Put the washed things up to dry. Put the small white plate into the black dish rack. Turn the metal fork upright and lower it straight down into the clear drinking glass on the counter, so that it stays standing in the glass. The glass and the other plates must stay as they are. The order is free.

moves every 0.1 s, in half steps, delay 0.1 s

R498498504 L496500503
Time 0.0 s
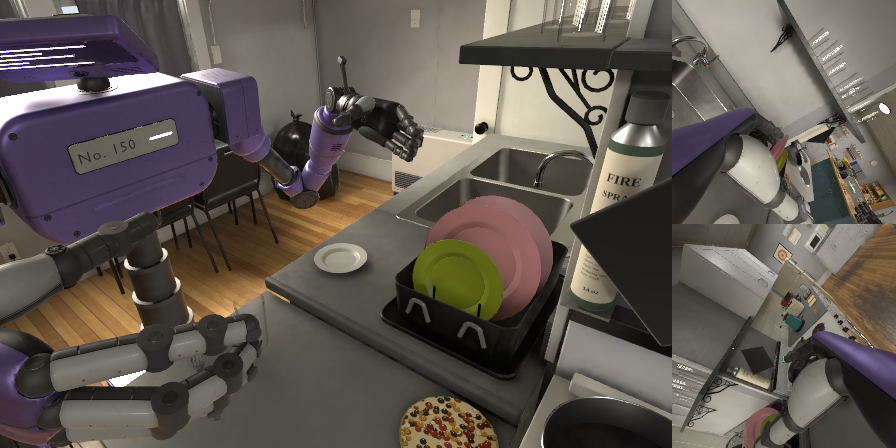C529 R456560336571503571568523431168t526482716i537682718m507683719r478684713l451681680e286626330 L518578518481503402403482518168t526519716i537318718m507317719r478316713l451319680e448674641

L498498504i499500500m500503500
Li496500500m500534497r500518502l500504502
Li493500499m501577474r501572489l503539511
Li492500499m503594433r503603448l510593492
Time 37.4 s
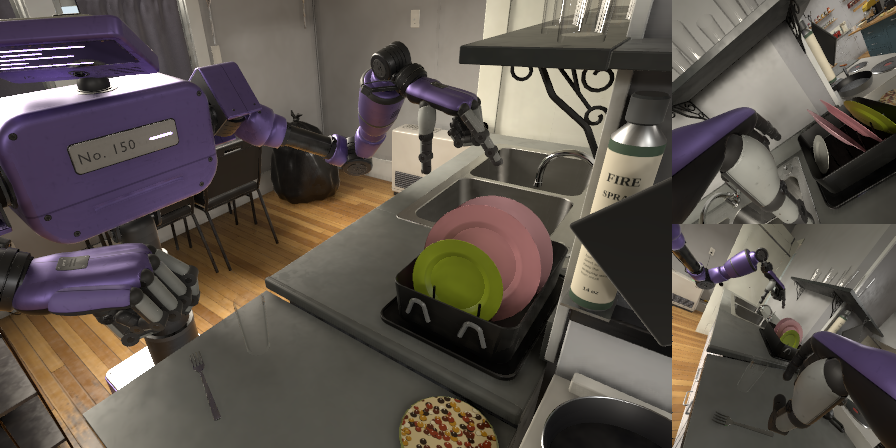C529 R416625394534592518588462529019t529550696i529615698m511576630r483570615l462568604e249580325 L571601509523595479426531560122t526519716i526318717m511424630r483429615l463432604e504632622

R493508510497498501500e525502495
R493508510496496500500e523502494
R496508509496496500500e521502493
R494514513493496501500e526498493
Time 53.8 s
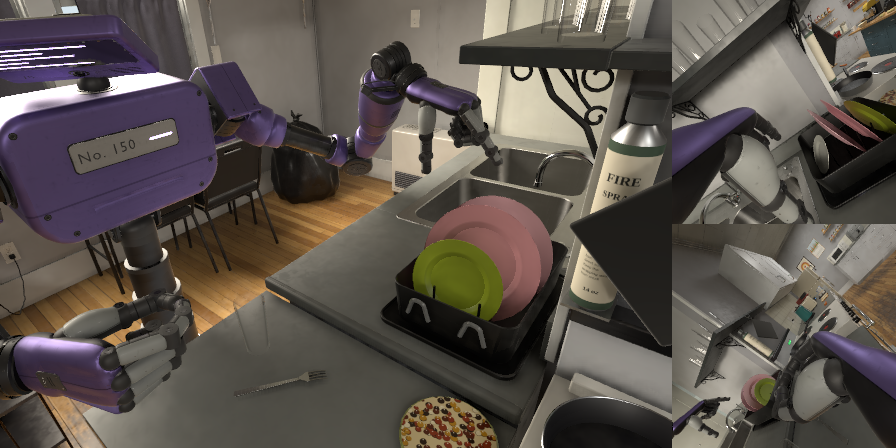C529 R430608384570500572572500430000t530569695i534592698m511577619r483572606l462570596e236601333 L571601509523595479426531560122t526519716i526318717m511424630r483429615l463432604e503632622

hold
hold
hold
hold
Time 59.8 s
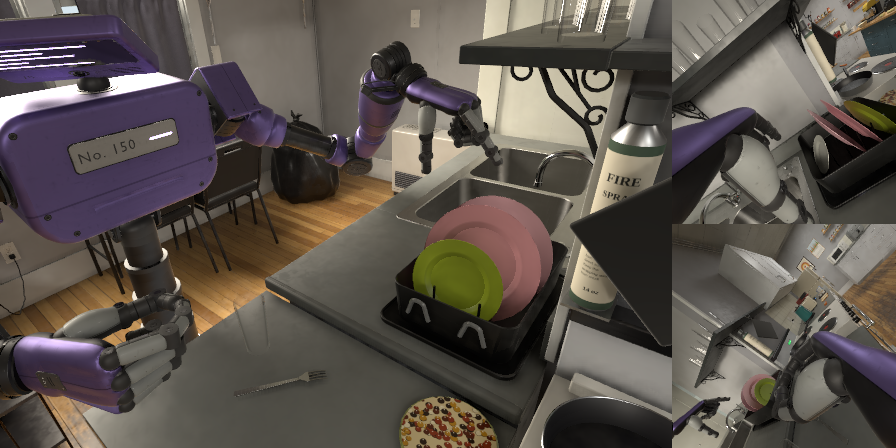C529 R430608384570500572572500430000t530569695i534592698m511577619r483572606l462571596e236601333 L571601509523595479426531560122t526519716i526318717m511424630r483429615l463432604e504632622

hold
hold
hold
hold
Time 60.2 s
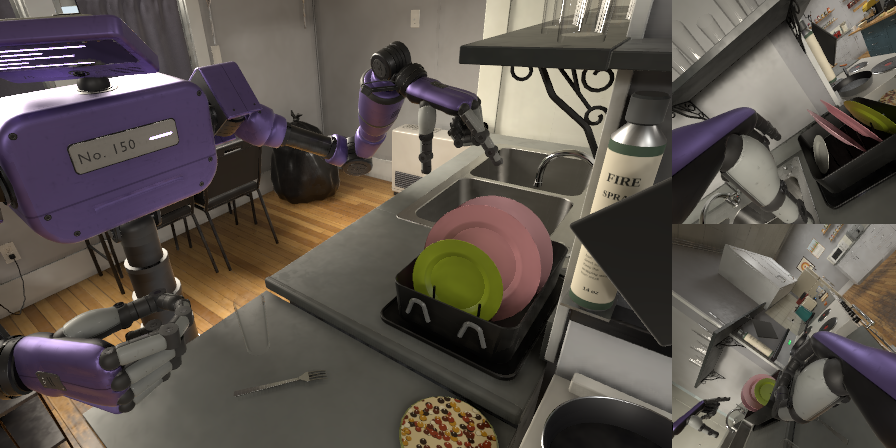C529 R430608384570500572572500430000t530569695i534592698m511577619r483572606l462571596e236601333 L571601509523595479426531560122t526519716i526318717m511424630r483429615l463432604e504632622

hold
hold
hold
hold
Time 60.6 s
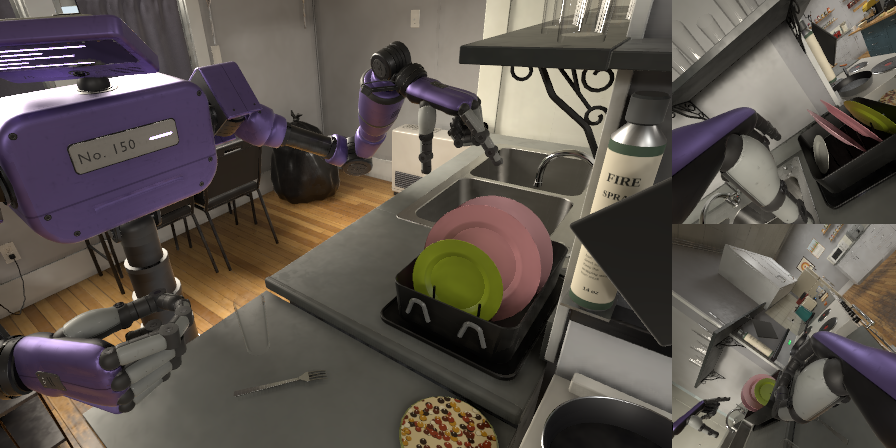C529 R430608384570500572572500430000t530569695i534592698m511577619r483572606l462571596e236601333 L571601509523595479426531560122t526519716i526318717m511424630r483429615l463432604e504632622

hold
hold
hold
hold
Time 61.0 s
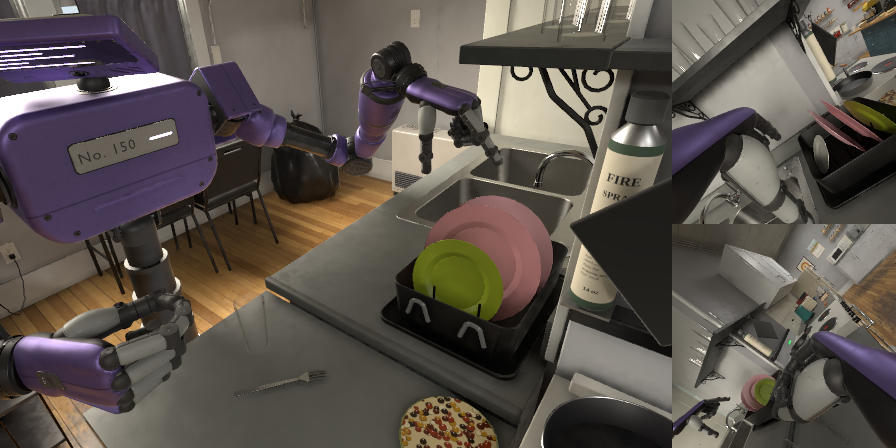C529 R430608384570500572572500430000t530569695i534592698m511577619r483572606l462571596e236601333 L571601509523595479426531560122t526519716i526318717m511424630r483429615l463432604e504632622

hold
hold
hold
hold
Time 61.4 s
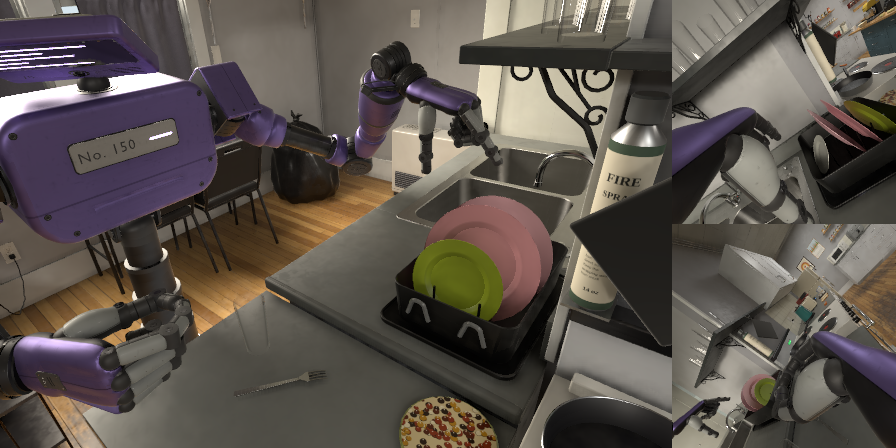C529 R430608384570500572572500430000t530569695i534592698m511577619r483572606l462571596e236601333 L571601509523595479426531560122t526519716i526318717m511424630r483429615l463432604e504632622

hold
hold
hold
hold
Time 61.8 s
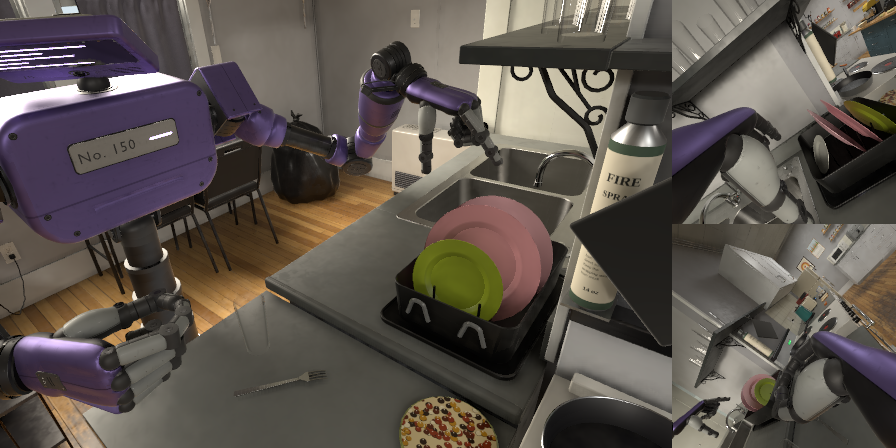C529 R430608384570500572572500430000t530569695i534592698m511577619r483572606l462571596e236601333 L571601509523595479426531560122t526519716i526318717m511424630r483429615l463432604e504632622

hold
hold
hold
hold
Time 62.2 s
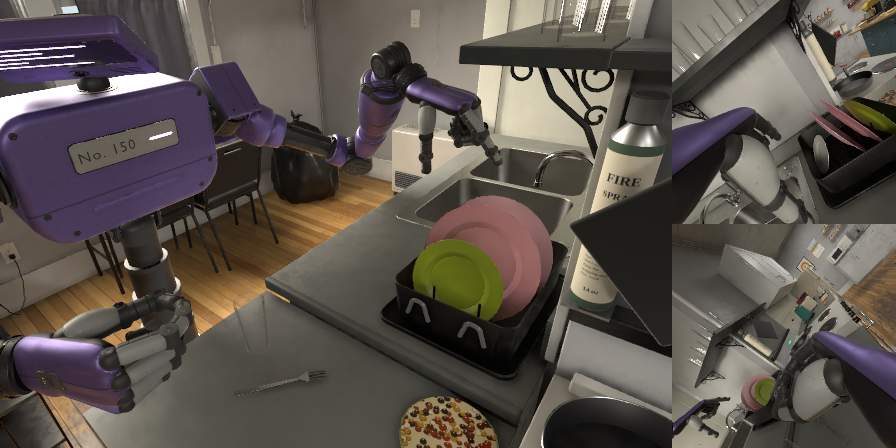C529 R430608384570500572572500430000t530569695i534592698m511577619r483572606l462571596e236601333 L571601509523595479426531560122t526519716i526318717m511424630r483429615l463432604e504632622

hold
hold
hold
hold
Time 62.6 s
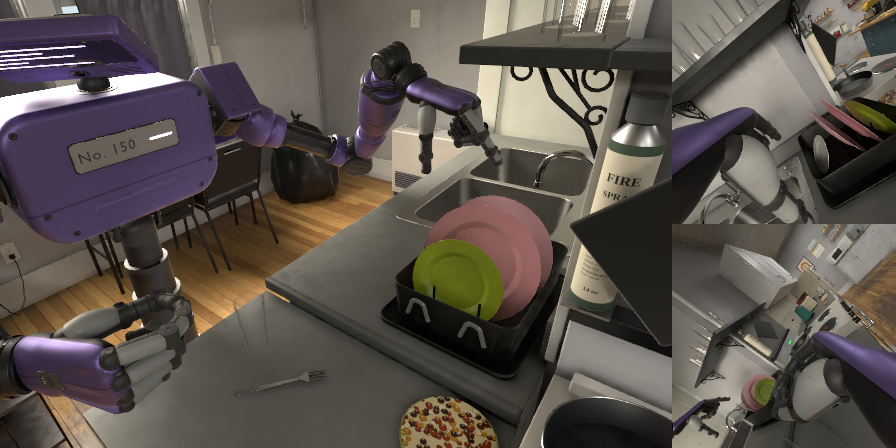C529 R430608384570500572572500430000t530569695i534592698m511577619r483572606l462571596e236601333 L571601509523595479426531560122t526519716i526318717m511424630r483429615l463432604e504632622

hold
hold
hold
hold
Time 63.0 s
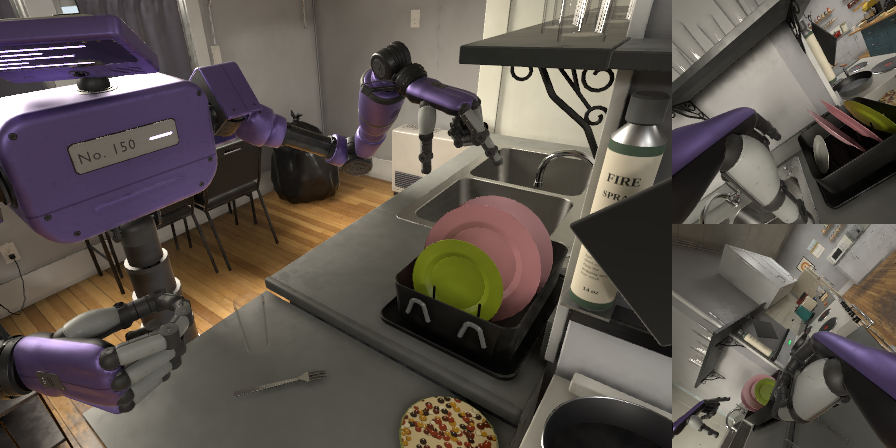C529 R430608384570500572572500430000t530569695i534592698m511577619r483572606l462571596e236601333 L571601509523595479426531560122t526519716i526318717m511424630r483429615l463432604e504632622

hold
hold
hold
hold
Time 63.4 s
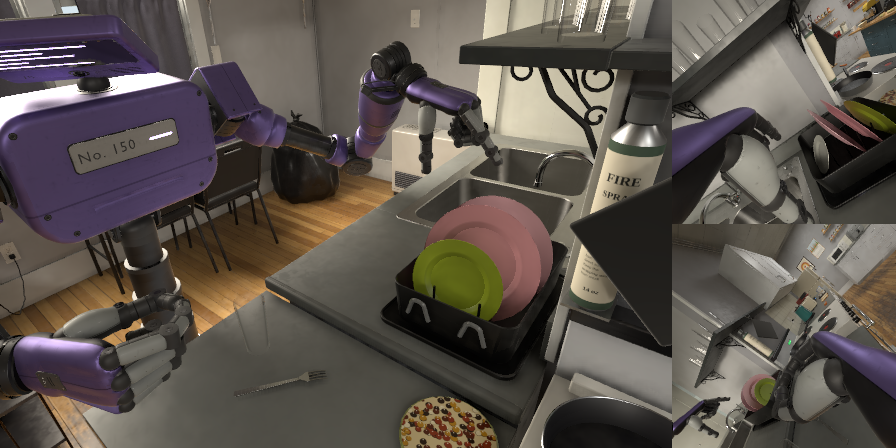C529 R430608384570500572572500430000t530569695i534592698m511577619r483572606l462571596e236601333 L571601509523595479426531560122t526519716i526318717m511424630r483429615l463432604e504632622

hold
hold
hold
hold
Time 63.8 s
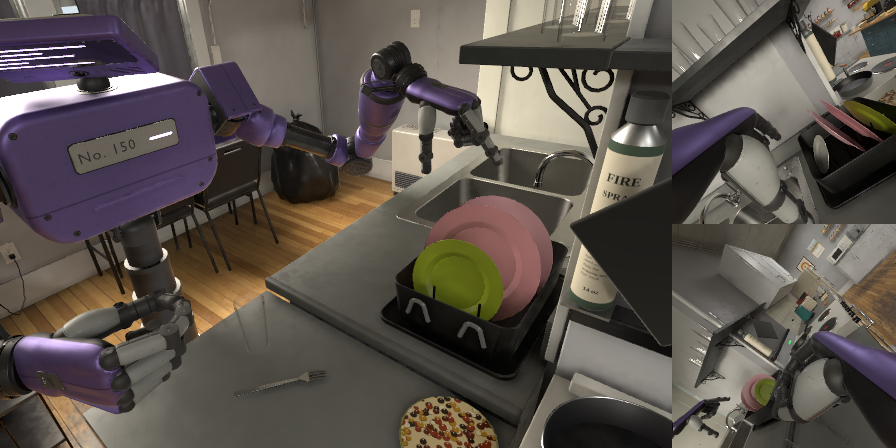C529 R430608384570500572572500430000t530569695i534592698m511577619r483572606l462571596e236601333 L571601509523595479426531560122t526519716i526318717m511424630r483429615l463432604e504632622

hold
hold
hold
hold
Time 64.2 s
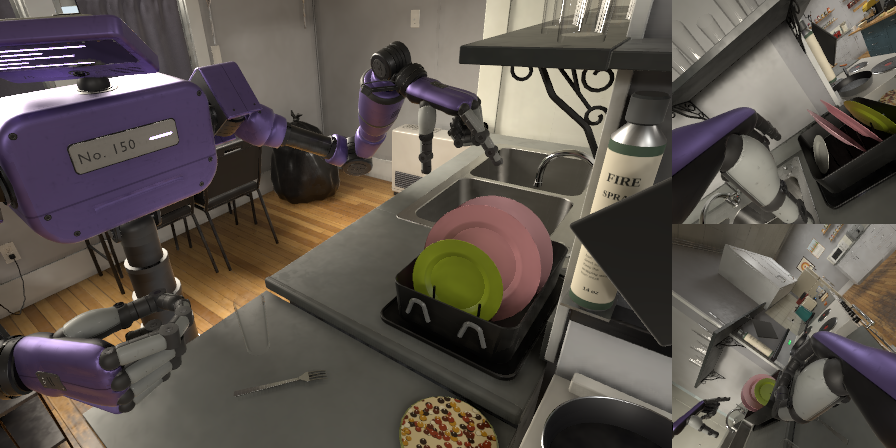C529 R430608384570500572572500430000t530569695i534592698m511577619r483572606l462571596e236601333 L571601509523595479426531560122t526519716i526318717m511424630r483429615l463432604e504632622

hold
hold
hold
hold
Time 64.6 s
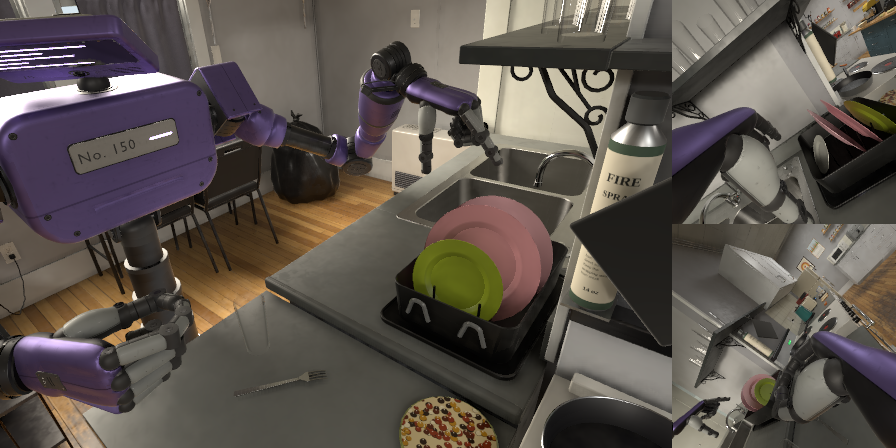C529 R430608384570500572572500430000t530569695i534592698m511577619r483572606l462571596e236601333 L571601509523595479426531560122t526519716i526318717m511424630r483429615l463432604e504632622

hold
hold
hold
Rt500502499
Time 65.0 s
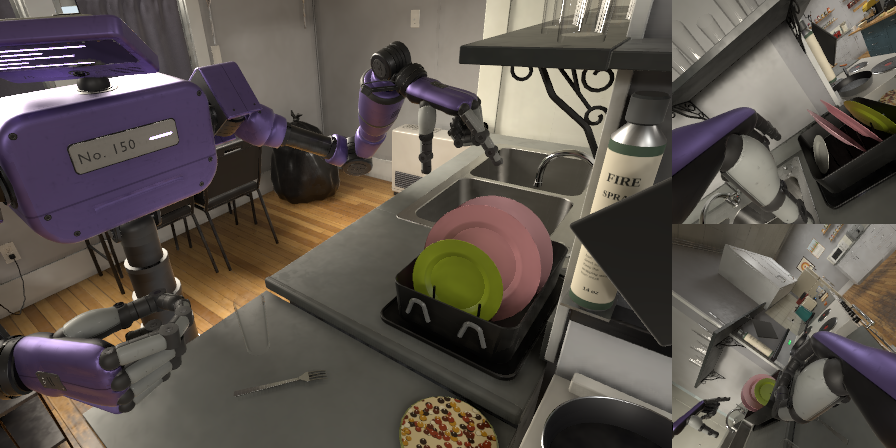C529 R430608384570500572572500430000t530569695i534592698m511577619r483572606l462571596e236601333 L571601509523595479426531560122t526519716i526318717m511424630r483429615l463432604e504632622

hold
hold
Rt500502500
hold
